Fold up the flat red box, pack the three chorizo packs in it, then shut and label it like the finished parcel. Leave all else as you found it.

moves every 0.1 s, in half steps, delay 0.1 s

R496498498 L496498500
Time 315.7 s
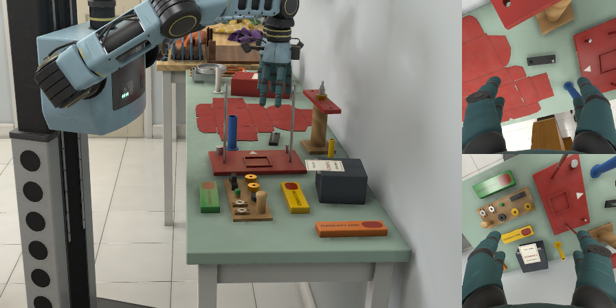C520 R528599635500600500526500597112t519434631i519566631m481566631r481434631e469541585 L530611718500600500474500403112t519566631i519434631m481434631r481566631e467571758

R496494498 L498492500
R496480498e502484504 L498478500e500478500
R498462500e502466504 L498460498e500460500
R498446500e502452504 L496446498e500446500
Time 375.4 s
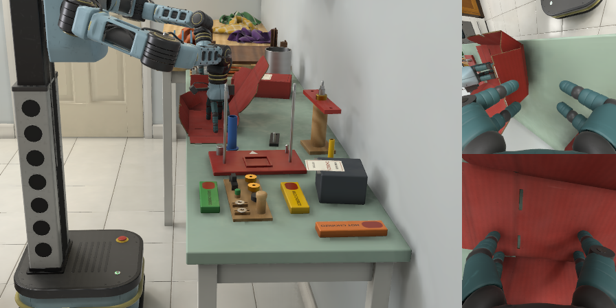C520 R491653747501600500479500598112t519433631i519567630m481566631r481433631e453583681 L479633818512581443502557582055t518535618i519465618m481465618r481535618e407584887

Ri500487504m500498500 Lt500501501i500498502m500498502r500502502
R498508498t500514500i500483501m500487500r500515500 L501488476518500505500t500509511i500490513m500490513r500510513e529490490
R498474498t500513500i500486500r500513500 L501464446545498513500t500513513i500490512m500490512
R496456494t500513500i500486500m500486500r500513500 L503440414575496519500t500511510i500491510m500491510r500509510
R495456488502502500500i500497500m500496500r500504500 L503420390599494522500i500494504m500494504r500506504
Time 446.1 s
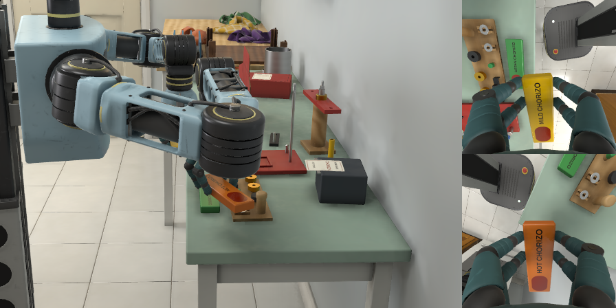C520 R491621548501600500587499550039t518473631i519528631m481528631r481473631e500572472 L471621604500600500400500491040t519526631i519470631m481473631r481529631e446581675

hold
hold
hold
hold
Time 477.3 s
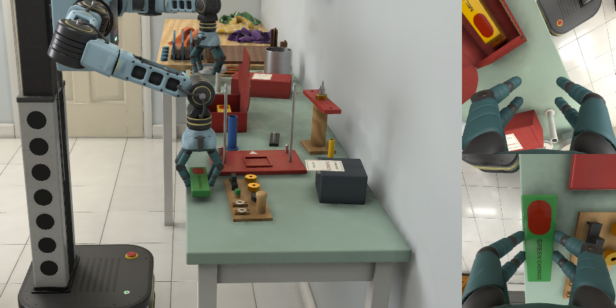C520 R482647618500600500599500512040t518473631i519529631m481528631r481472631e411565610 L480623806500600500410500543052t519534631i519466631m481466631r481534631e424574857

R467446608500504500500
R472474635
R477492649500504502500
R481494653
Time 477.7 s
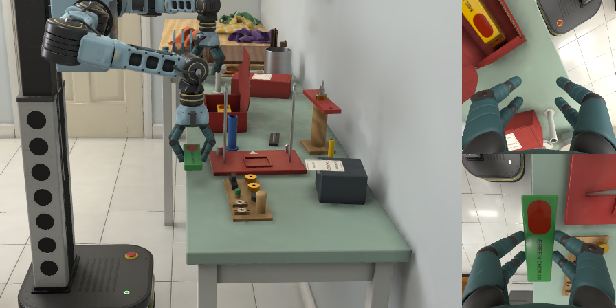C520 R476638637501600499599500510040t518473631i519529631m481528631r481472631e407564609 L480622806500600500410500543052t519534631i519466631m481466631r481534631e424575857

R483492655502502500500
R482488657
R484486657
R486484657e618526537
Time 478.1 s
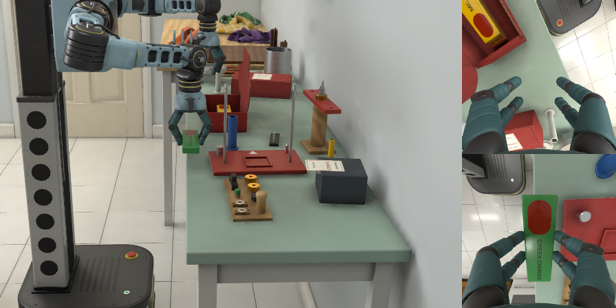C520 R473637667500600499600500509040t518473631i519529631m481528631r481472631e422569612 L480622806500600500410500543052t519534631i519466631m481466631r481534631e424574857

R490484658e631526556
R496484658
R504484657
R514484657
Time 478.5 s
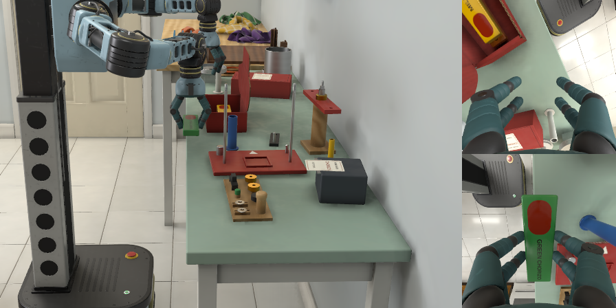C520 R473634691500600499600500509039t518473631i519529631m481528631r481472631e440572619 L480623806500600500410500543052t519534631i519466631m481466631r481534631e424575857

R523484656502502500500
R527486656
R528486658e585506643
R528484658e569500648
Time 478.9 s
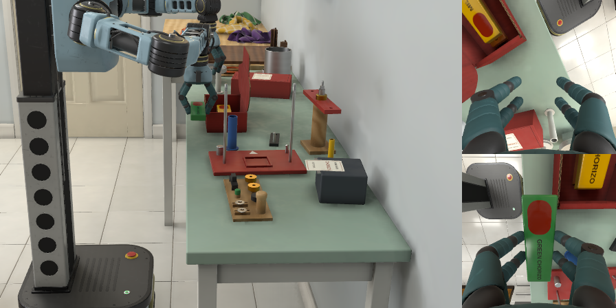C520 R477632719500600499600500508039t518473631i519529631m481528631r481472631e461577641 L480623806500600500410500543052t519534631i519466631m481466631r481534631e424575857

R526486640e548498631
R521488612e529500608
R512492567e514498565
R504496530
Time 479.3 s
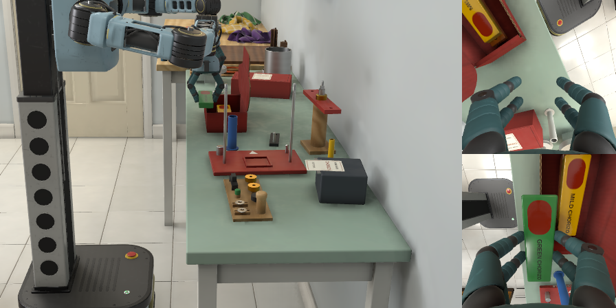C520 R481630742500600499600501508039t518473631i519529631m481528631r481472631e471577665 L480623806500600500410500543052t519534631i519466631m481466631r481534631e424574857

hold
hold
R498498498
hold
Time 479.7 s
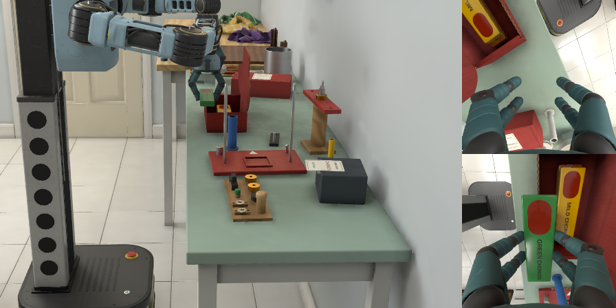C520 R482630744500600500600500508039t518473631i519529631m481528631r481472631e472576669 L480623806500600500410500543052t519534631i519466631m481466631r481534631e424574857

hold
hold
R500498496
hold
hold
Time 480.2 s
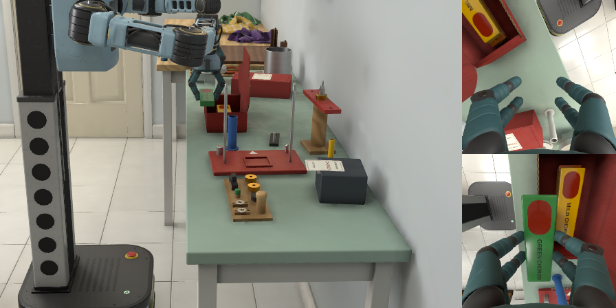C520 R482630744500600500600500508039t518473631i519529631m481528631r481472631e472576668 L480623806500600500410500543052t519534631i519466631m481466631r481534631e424574857

hold
R526506528
R555514555
R574530575
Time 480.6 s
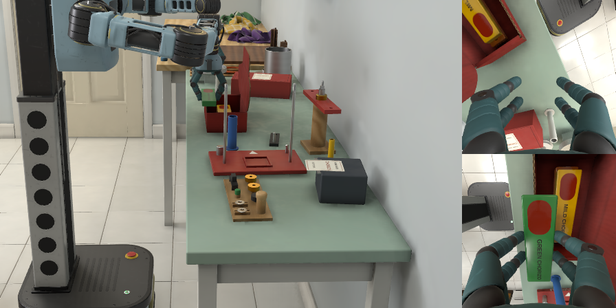C520 R484630747500600500600500508039t518473631i519529631m481528631r481472631e472576670 L480622806500600500410500543052t519534631i519466631m481466631r481534631e424574857

R574544573
R551556547
R525558518
R506540500
